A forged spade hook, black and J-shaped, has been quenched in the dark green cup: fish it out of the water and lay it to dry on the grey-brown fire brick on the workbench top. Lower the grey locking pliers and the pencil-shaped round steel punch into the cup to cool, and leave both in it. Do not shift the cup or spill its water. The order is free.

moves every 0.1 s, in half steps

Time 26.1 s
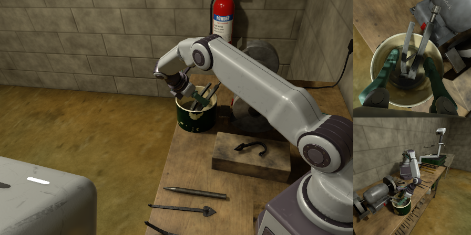C543 R514650438553579530552497415059

R479434463494520516497
R485442439491526519500
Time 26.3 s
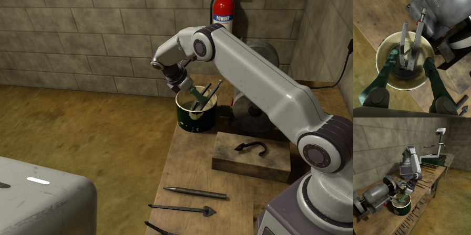C543 R512642433550583524545499411056

R495464415491528522500
R504490399491526522496
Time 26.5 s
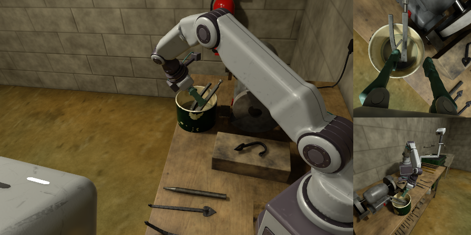C543 R512639426546587519539499408056

R510510392493526520493
R513522389494526519500
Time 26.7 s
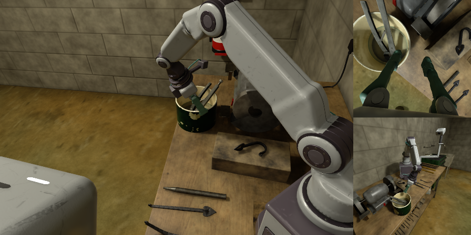C543 R513641412539591511528500404049

R514524387494524519497
R516524389496524520500
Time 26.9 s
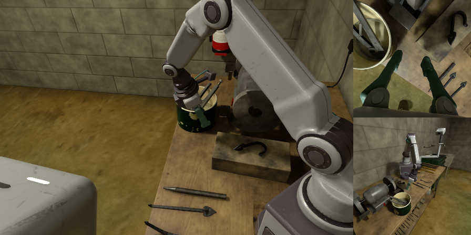C543 R514643400533594507519500402046

R516526389496524520500
R515526390496524520500
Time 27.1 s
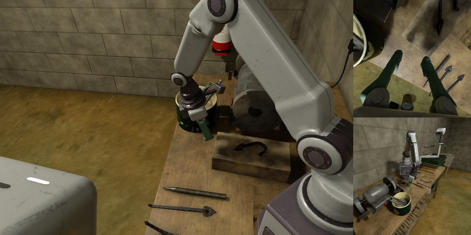C543 R516646388526596503511500401046

R515524390497524521496
R513524389497524521500
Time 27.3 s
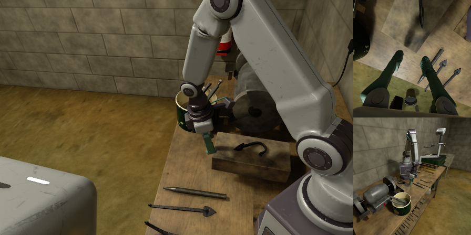C543 R517648376519598501502501400042

R513524394493524520497
R510518426495516514500
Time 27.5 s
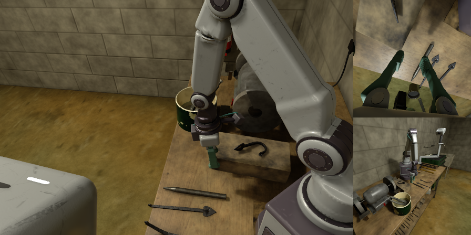C543 R519650366512599497494498400039

R505510461498508509500
R504508477498506506500
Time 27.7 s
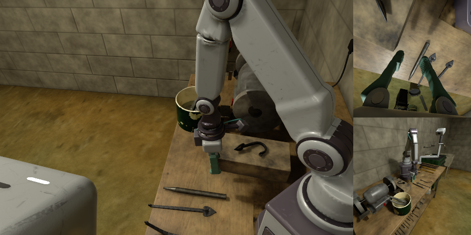C543 R519651363509600497491498400039

R504510480499506504500
R503510479499504504500
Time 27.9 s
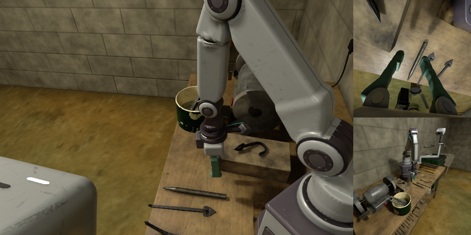C543 R519652360508600497489498401039

R500508476498504506500
R501508477498506506500
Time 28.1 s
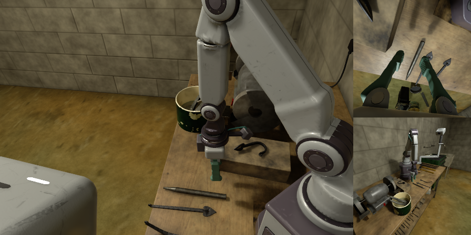C543 R519653358505600496488497401039

R506508481500506503500
R507508483501504501500
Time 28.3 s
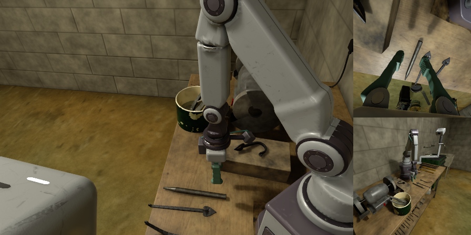C543 R520653357504600496486496401039

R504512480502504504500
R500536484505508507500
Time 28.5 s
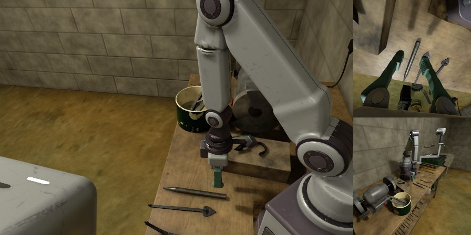C543 R520655354502600497484497401039

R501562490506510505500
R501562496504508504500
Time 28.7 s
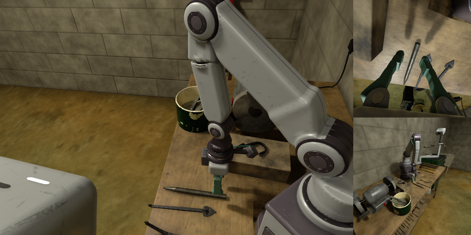C543 R520663353501600499480499402039

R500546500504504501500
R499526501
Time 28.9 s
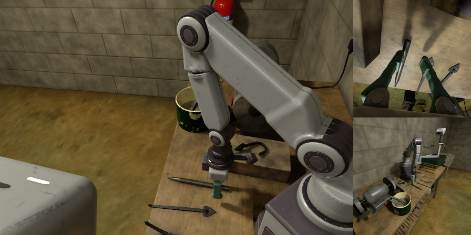C543 R520667353500600500479500402039

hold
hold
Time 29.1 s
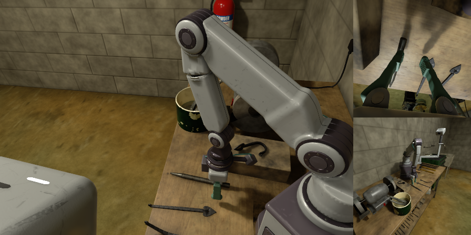C543 R520668353500600500479500402039

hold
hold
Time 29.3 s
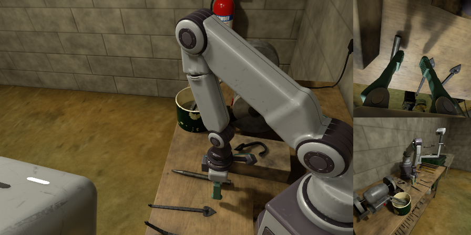C543 R520667353500600500479500402039

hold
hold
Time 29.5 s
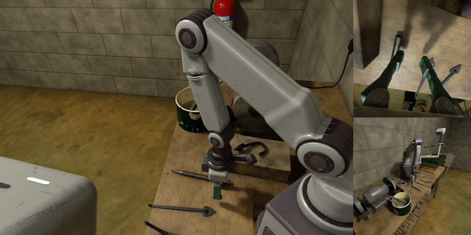C543 R520667353500600500479500402039

hold
R500486500
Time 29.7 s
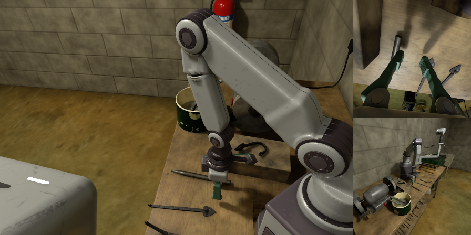C543 R520667353500600500479500402039

R500470503
R503464521500504500500
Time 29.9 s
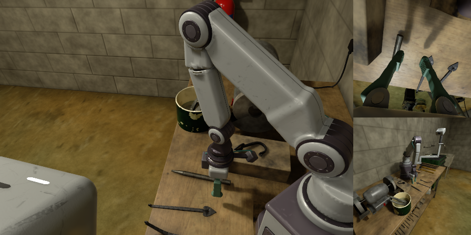C543 R520663354500600500479500402039

R508472536500510500500
R519498538500512500500
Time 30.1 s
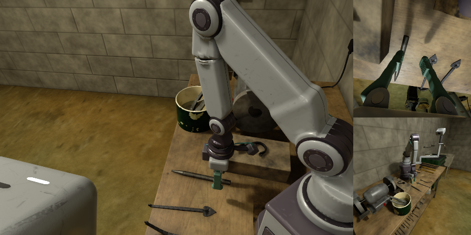C543 R521661358500600500475500403039

R529526531500512500500
R522538517500508500500
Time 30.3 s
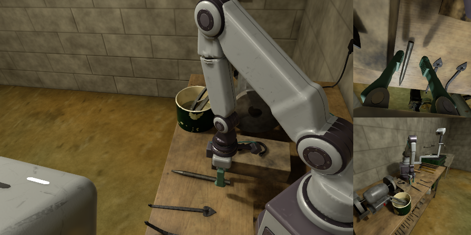C543 R525665361500600500471500404039

R509534505
R501520501
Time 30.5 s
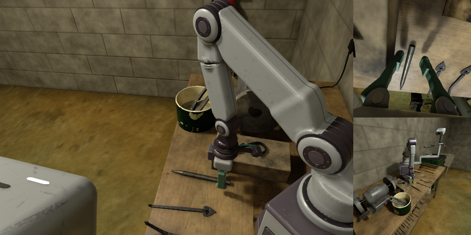C543 R525667362500600500470500405039

hold
hold
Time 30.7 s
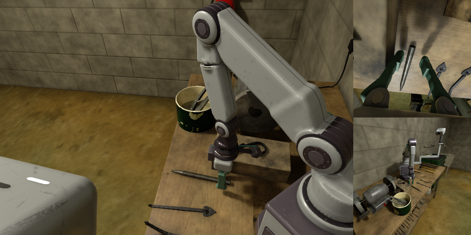C543 R525668362500600500470500405039

hold
R500510500
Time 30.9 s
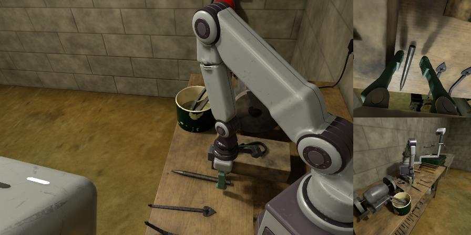C543 R525668362500600500470500405039

R500520500
R501522501
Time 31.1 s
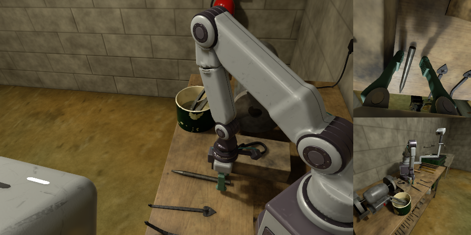C543 R525670362500600500470500405039

R503522500
R500518500
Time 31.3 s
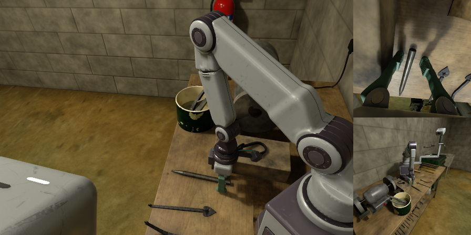C543 R526673362500600500470500405039

R500512500
R500506500
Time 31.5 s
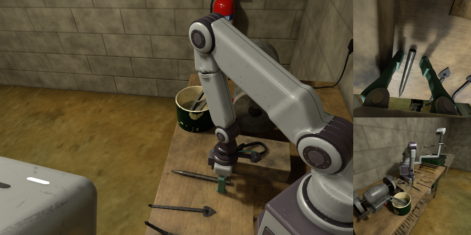C543 R525674362500600500470500405039

R500506500500500500490
R500506500500500500490
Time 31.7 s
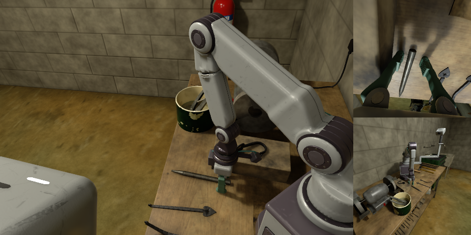C543 R525674362500600500470500405039

R500506500500500500490
R500506500500500500467
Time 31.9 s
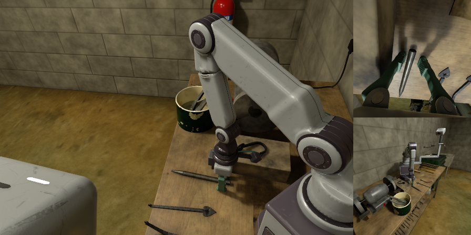C543 R525674362500600500470500405027

hold
hold
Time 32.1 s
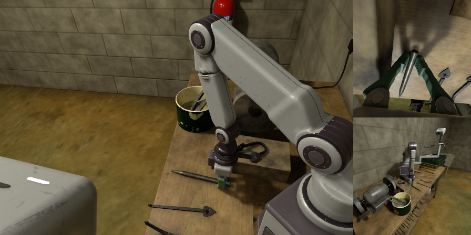C543 R525674362500600500470500405014

hold
hold
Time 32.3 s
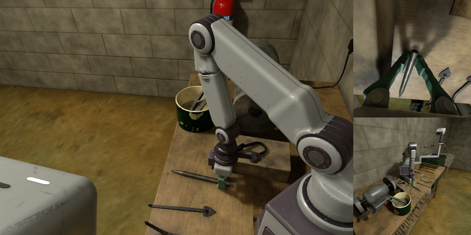C543 R525674362500600500470500405014

hold
hold
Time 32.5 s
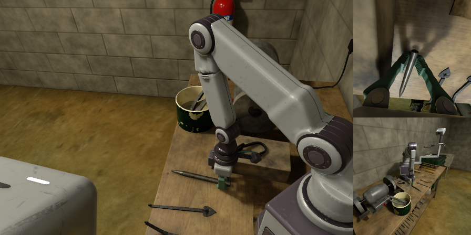C543 R525674362500600500470500405014

R500490500
R500476500
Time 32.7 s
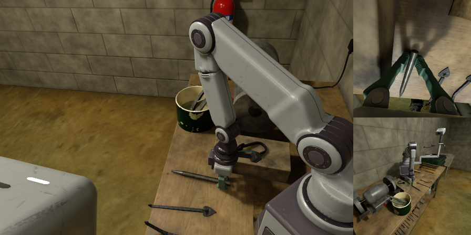C543 R525673362500600500470500405014

R499454504
R498438511
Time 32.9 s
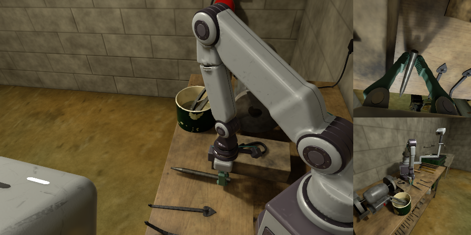C543 R525667362500600500470500405014

R495432517
R496436520
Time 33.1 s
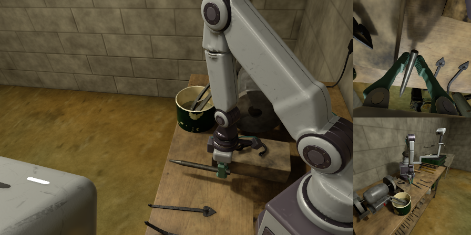C543 R525660364500600500470500404014

R497450519
R497466513
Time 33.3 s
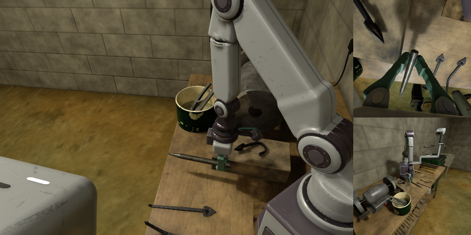C543 R525656366500600500470500405014

R498484506
hold
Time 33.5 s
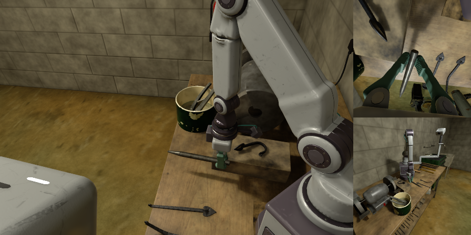C543 R524654366500600500470500405014

R500498500
hold
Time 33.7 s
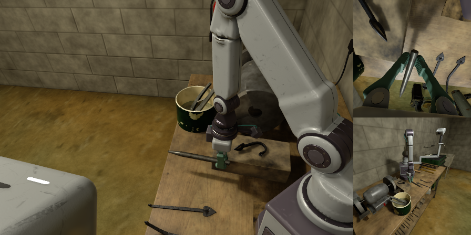C543 R524654366500600500470500405014

R500498503500498500500
R497490513496496499500
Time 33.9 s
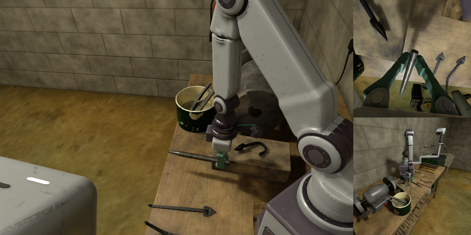C543 R524654367501600499471500404014

R493480526494494495500
R490470545493490486500
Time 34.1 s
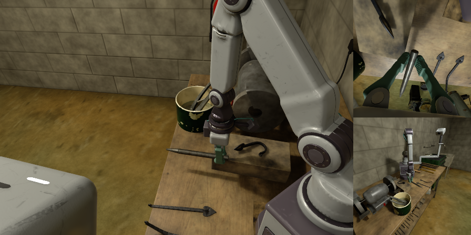C543 R523651370504600497474498404014

R491462559496486478500
R489452570495482472500
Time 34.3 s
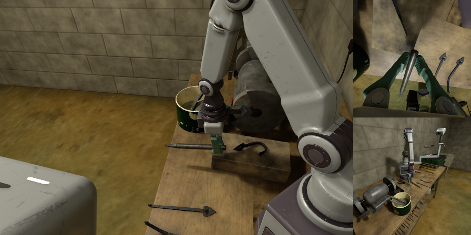C543 R522647377514599495479498402014

R488446577494480471500
R489444579492480469500
